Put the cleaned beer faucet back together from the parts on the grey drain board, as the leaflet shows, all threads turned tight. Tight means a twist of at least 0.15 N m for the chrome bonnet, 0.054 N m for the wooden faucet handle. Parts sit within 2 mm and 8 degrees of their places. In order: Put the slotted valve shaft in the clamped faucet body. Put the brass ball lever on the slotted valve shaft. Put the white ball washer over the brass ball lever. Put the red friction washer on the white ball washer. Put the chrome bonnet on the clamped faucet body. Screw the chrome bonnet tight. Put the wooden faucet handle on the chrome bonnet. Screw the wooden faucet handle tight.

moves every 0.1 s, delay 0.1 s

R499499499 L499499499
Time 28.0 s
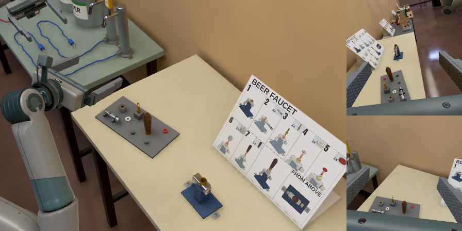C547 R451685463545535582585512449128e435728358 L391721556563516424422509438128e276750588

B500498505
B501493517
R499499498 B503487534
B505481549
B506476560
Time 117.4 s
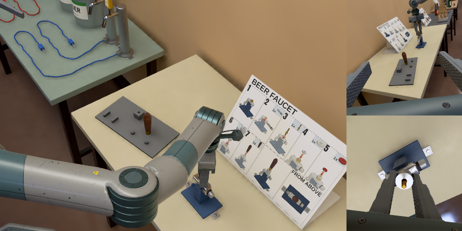C547 R522776438499600500479500402030e479687368 L357721560587516454452509413128e238750546

R500499500500566499500
R500499499500566499500
R500499499500566499500e500496503
R500499499500566499500
R500499499500566499500
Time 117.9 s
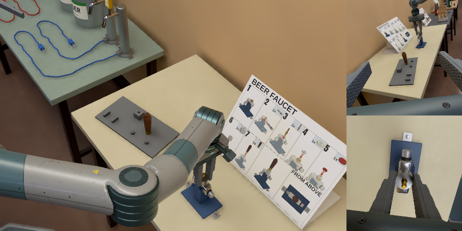C547 R523776438500600500408500461030e479686368 L357721560587516454452509413128e238750546

R500499499500563499500
R500499499500545499500
hold
R500499499500508499500
hold
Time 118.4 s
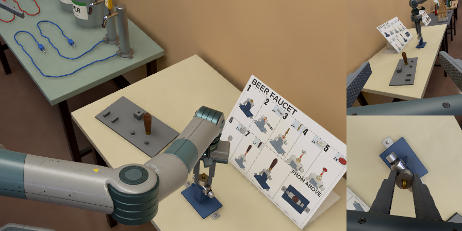C547 R523776438500600500402500518030e479686368 L357721560587516454452509413128e238750546

hold
hold
R500499499500479499510
R500499499500458499500
R499499499500441500500e500499502
R499499499500436500500
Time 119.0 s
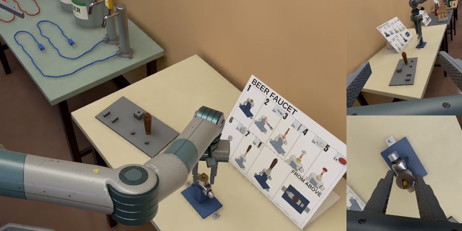C547 R523776438500600500400500491040e479686368 L357721560587516454452509413128e238750546

R499498500500435500500
R499499500500435500500
R499499499500435500500
R499499499500435500500
R499499499500435500500e499500501
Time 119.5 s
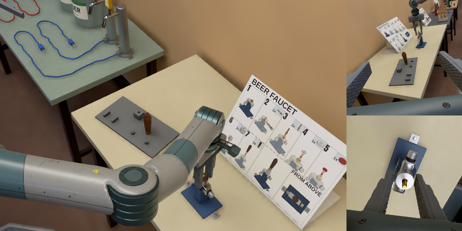C547 R523776438500600500449500414040e479687368 L357721560587516454452509413128e238750546

R499499499500435500500
R499500499500435500500
R499499499500434500500
R499499499500434500500
R499499499500435500500
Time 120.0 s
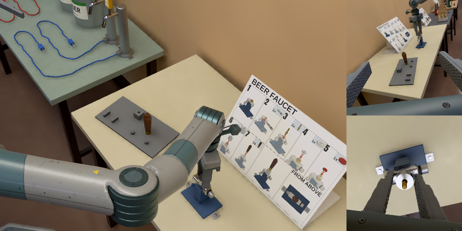C547 R523776438500600500540500408040e479687368 L357721560587516454452509413128e238750546

R500499499500435500500e501500502
R500499499500435500500
R500499499500435500500
R499499500500435500500
R499499499500435500500
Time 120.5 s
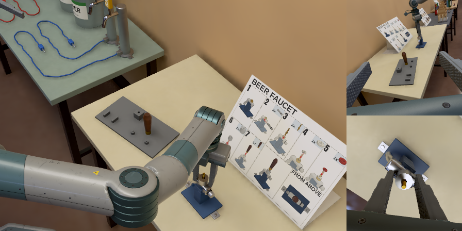C547 R523776438500600500598500479040e479688368 L357721560587516454452509413128e238750546

R499499499500434500500e501499502
R499499499500434500500
R499499499500438500500
R499499500500456500500
R500499499500476500500
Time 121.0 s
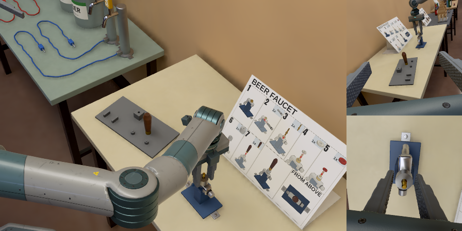C547 R523775438500600500575500566040e479688368 L357721560587516454452509413128e238750546

hold
hold
hold
hold
R499499499500501500494
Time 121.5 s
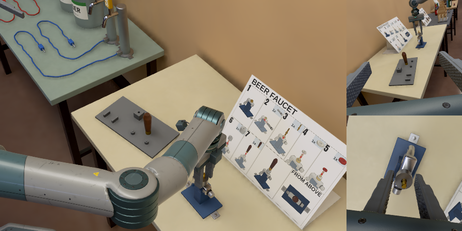C547 R523775438500600500566500575040e479688368 L357721560587516454452509413128e238750546

hold
R499499499500500500494
hold
R499499500500500500494
hold
R499499500500512500500
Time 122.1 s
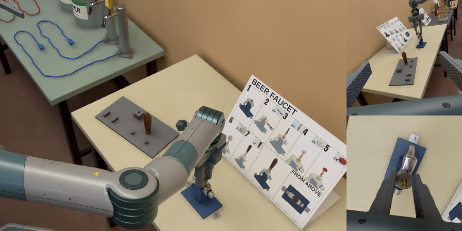C547 R523775438500600500567500575030e479688368 L357721560587516454452509413128e238750546

R499499500500534500500
R499500500500554500500
R499500500500566500500e501498503
R499500500500569500500
R499500500500570500500
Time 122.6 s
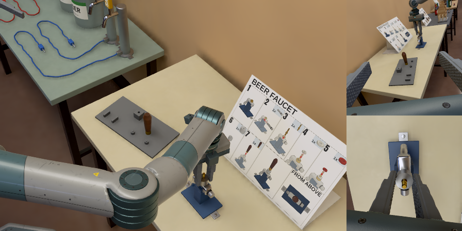C547 R523776438500600500597500524030e479688368 L357721560587516454452509413128e238750546

R499500500500571500500
R500500500500571500500
R500500500500571499500e501498502
R500500500500571499500
R500500500500571499500
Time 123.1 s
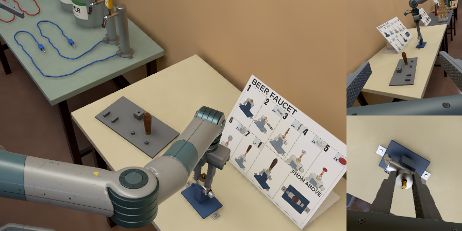C547 R523776438499600500571500430030e479687368 L357721560587516454452509413128e238750546

R500500500500571499500
R500500500500563499500
R500499500500549499500e501498502
R500499500500537500500
R500499500500529500500
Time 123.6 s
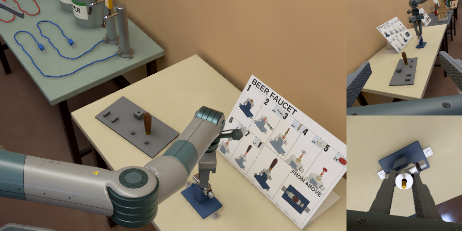C547 R523776438500600500490500401030e479687368 L357721560587516454452509413128e238750546

R500499500500527500500
R500499500500527499500
R500499500500524499500
R499499499500499500500
hold
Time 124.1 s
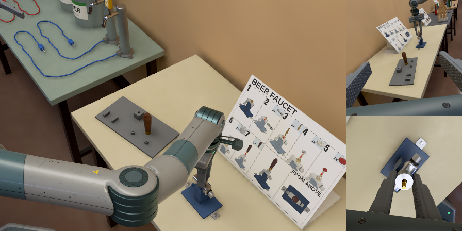C547 R523776438500600500454500411030e479687368 L357721560587516454452509413128e238750546

hold
hold
hold
R499499500500502500500
R499499500500505500500
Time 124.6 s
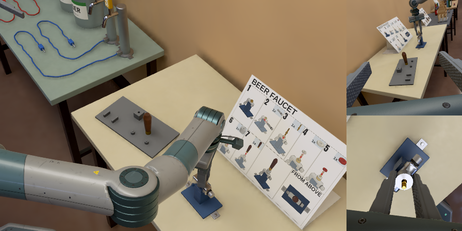C547 R523776438500600500463500407030e479687368 L357721560587516454452509413128e238750546

R499499500500508500500
R499499500500508500500
R499499500500506500500
hold
hold
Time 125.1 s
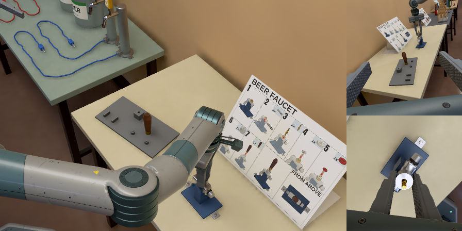C547 R523776438500600500455499411030e479687368 L357721560587516454452509413128e238750546

hold
R500499499500503500500
R500499499500506500500
R499499499500508500500
R499499500500508500500
R499499500500506500504
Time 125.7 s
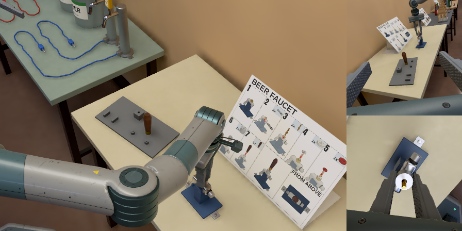C547 R523776438500600500449499414030e479687368 L357721560587516454452509413128e238750546

hold
hold
hold
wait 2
R499499500500503500500
R499499500500506500500
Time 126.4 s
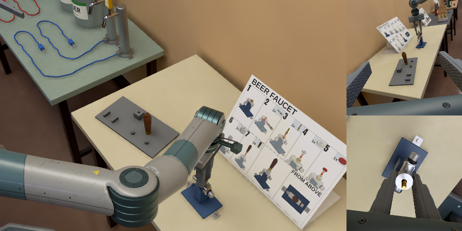C547 R523776438500600500446499416030e479687368 L357721560587516454452509413128e238750546

R499499500500509500500
R499499500500509500500
hold
R499499500500504500500
hold
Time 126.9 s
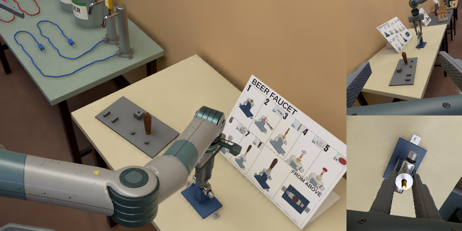C547 R523776438499600500439499421030e479687368 L357721560587516454452509413128e238750546

hold
hold
R499499500500501500520
hold
hold
hold
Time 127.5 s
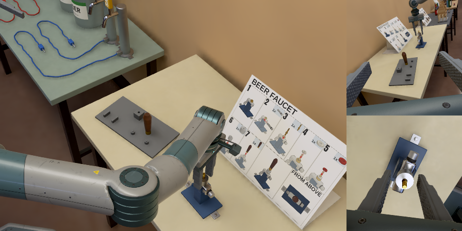C547 R523776438499600500438499422050e479687369 L357721560587516454452509413128e238750546

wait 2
R500493498501497500500
R500483499501493500500
R499472500500488500500
R497465501500484500500
R494466505500481500500e500483502
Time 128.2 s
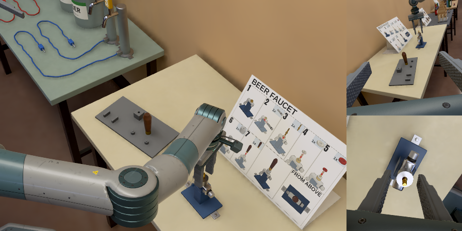C547 R523770438499600500445500417050e479684367 L357721560587516454452509413128e238750546

R490471512500479500500
R485481521500477500500
R479491530500477500500
R476499536500477500500
R473503539500477500500
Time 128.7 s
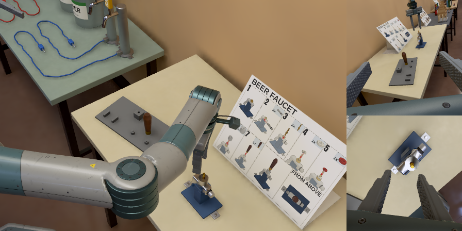C547 R517761446500600500473500404050e479680372 L357721560587516454452509413128e238749546

R472505540500477500500
R471505541500477500500
R471506541500477500500
R471506541500477500500e502501534
R472506541501477500500e502502536
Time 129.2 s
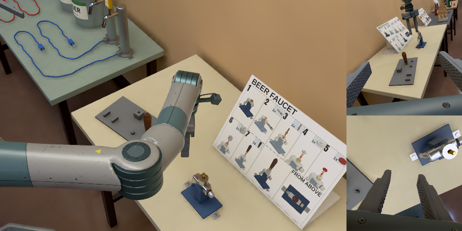C547 R506763463500600499506499400050e481682385 L357721560587516454452509413128e238749546

R472505541501477500500e501503536
R472505541501476500500e500502536
R471506541501476500500
R472506541500477500500
R472506541500477500500
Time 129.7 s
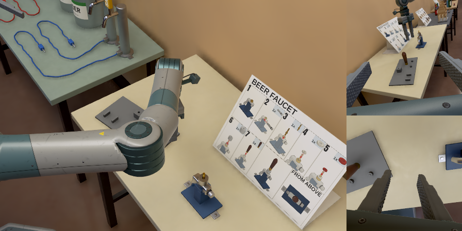C547 R494766481500600500540500408050e481682400 L357721560587516454452509413128e238750546

R472506541500477500500
R472506540501477500500
R472506540501477500500
R473506539501478500500
R476505535500480500500
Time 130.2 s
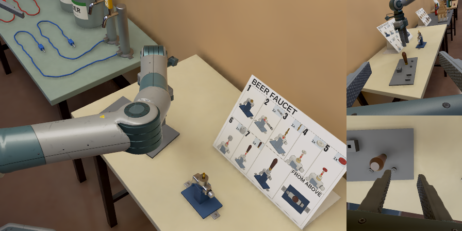C547 R483769498500600500568500426050e478685417 L357721561587516454452509413128e238750546

R480504527500484500500
R487502518501489500500
hold
R498499502501498500500
hold
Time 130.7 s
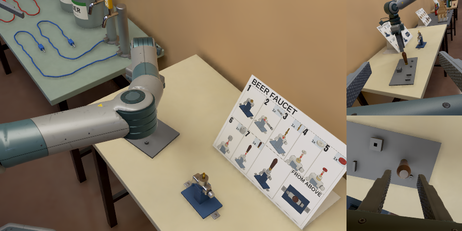C547 R476771508500600500580500440050e476686424 L357721561587516454452509413128e238750546

hold
hold
R499508499
R499517498
R499525498
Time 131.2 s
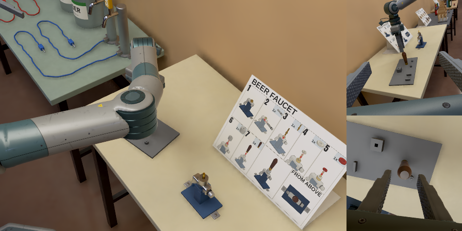C547 R476773508500600500580500441050e476688425 L357721561587516454452509413128e238750546

R500525498
R500523499
R500520499
R499518499
R499516498
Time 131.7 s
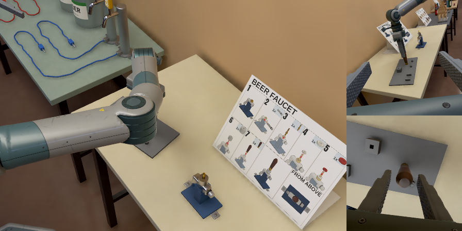C547 R476783508500600500580500440050e476693426 L357721561587516454452509413128e238750546

R499510498
hold
R500501499
hold
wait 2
R500499499500500500475
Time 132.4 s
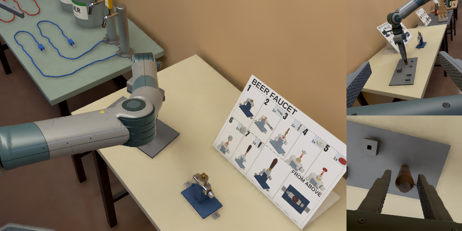C547 R476786508500600500580500440050e475695426 L357721561587516454452509413128e238750546

hold
hold
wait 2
R499499498500500500493
R499494498500498500500
R500485498500495500500
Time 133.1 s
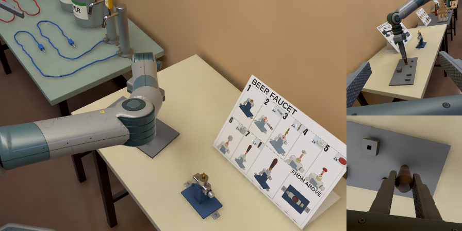C547 R476786508500600500581500441030e475695426 L357721561587516454452509413128e238750546

R503476494500491500504
R508470487500488500500e505482487
R514469476500484500500e508478477
R521468465500480500500
R526468458500478500500
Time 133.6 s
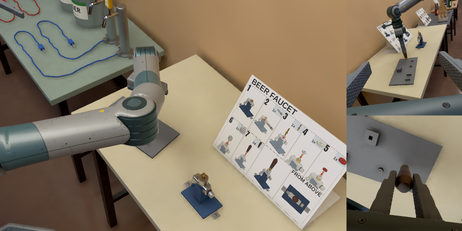C547 R480775502500600500590500457030e478688419 L357721561587516454452509413128e238750547

R529468453500477501500
R530469452500477501500
R531468451500476500500
R531469451499476500500
R531471450499477500500
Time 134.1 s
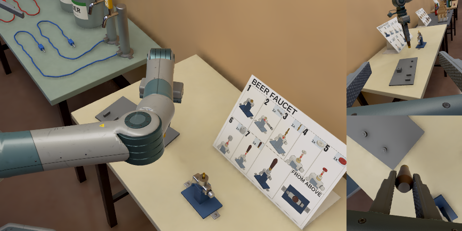C547 R493762483500600501599500490030e481681399 L357721560587516454452509413128e238750547

R532473450499477500500
R533477448500477500500e499489459
R534480447500476500500
R534482447500476500500
R533484446499476500500
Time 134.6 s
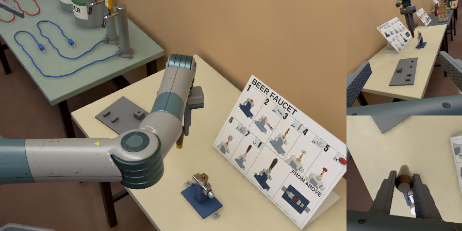C547 R507752462499600500597500524030e480677381 L357721560587515454452509413128e238750546

R534484446499477500500
R532485449499477500500
R529487454500477500500
R523493464500481499500
R516501474
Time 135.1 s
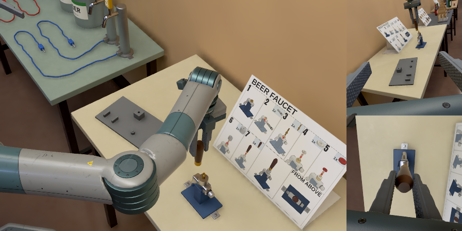C547 R520747442499600500584500554030e478677368 L357721560587516454452509413128e238750546

R509505484
hold
R501501497
hold
hold
R499500499
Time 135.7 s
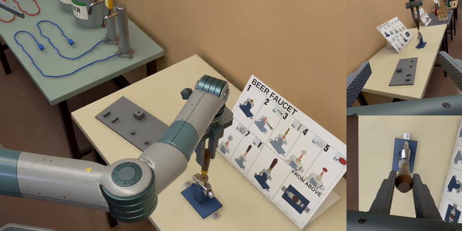C547 R523748438500600500582500557030e478678366 L357721560587516454452509413128e238750546

R499503499
R499505499
R499506499
R499506499
R499506499
R499505499
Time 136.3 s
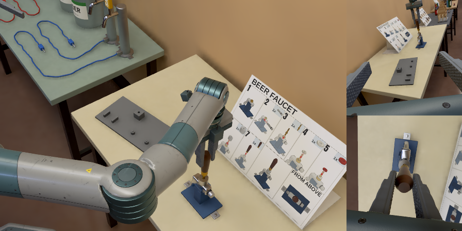C547 R523751438500600500582500557030e478679365 L357721560587516454452509413128e238750546

R499505499
hold
R499503499
hold
R499502499
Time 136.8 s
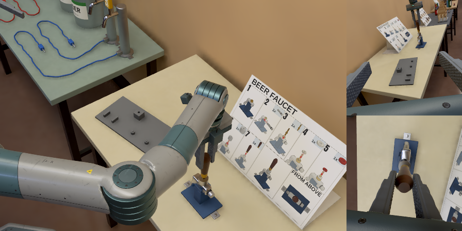C547 R523753438500600500582500557030e478680365 L357721560587516454452509413128e238750546

hold
hold
R500502499500522500500e501498504
R500502499500544500500
R500502499500561500500
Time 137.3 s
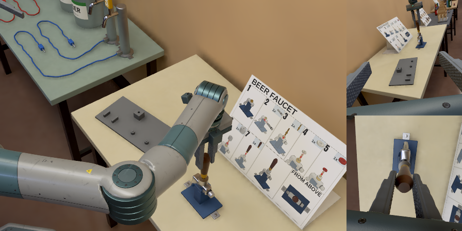C547 R523753438500600500591500540030e478679366 L357721560587516454452509413128e238750546

R500502499500566500500
R500502499500568500500e500497502
R500502499500569499500
R500502499500569499500
R500502499500568499500
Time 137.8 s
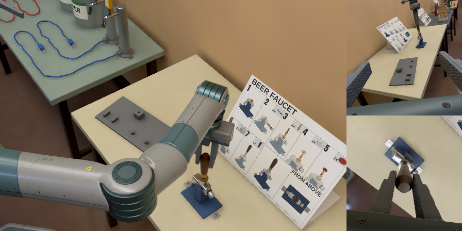C547 R523753438499600500585500448030e478678366 L357721560587516454452509413128e238750546

R500502498500568499500
R500502498500569499500
R500502498500569500500e500497501
R500502498500569500500
R499502498499568500500
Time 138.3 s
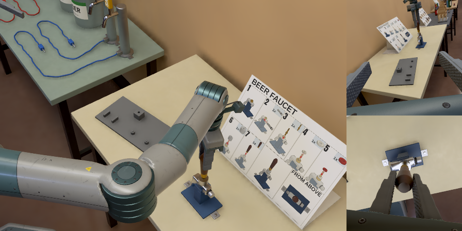C547 R523753438500600501504501400030e478678366 L357721560587516454452509413128e238750546

R499502498499568500500
R499502498499568500500
R499502498500569500500e500497502
R499502498500569500500
R499502498500569500500
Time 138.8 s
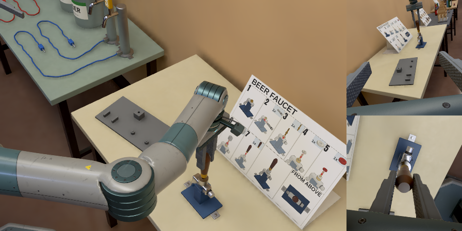C547 R523753438501600500419501442030e478676366 L357721560587516454452509413128e238750546

R499502498499568501500
R499502498500565501500
R499502498500547501500
R498502498500526500500
hold
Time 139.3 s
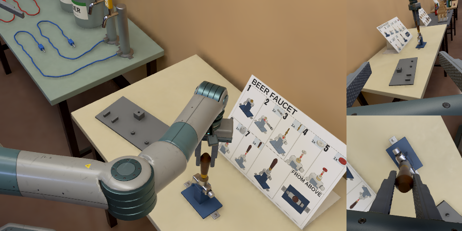C547 R523753438500600500401500516030e478676366 L357721560587516454452509413128e238750546

hold
R499501499
hold
R499499499500500500500
hold
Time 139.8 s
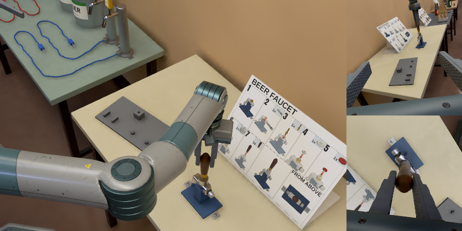C547 R523753438501600500402501518030e478676366 L357721560587516454452509413128e238750546

hold
hold
R499501499500479501511
R499501499499457501500
R499501499499441501500
